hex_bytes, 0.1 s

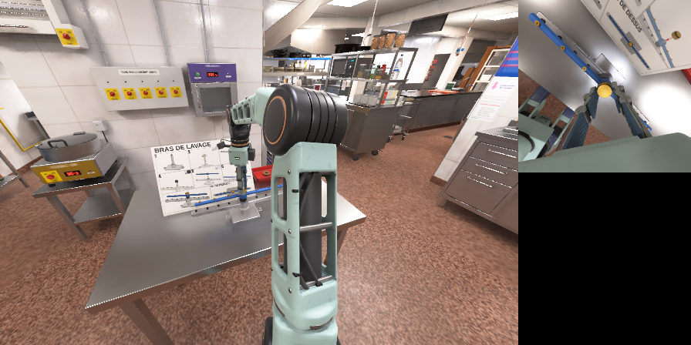R -66 407 566, 0 100 -1, 15 1 99, 31. Base. Camera 551, 0 51 86, 100 0 0

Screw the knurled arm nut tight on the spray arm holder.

7FE7FC802802806A38FFF800800800
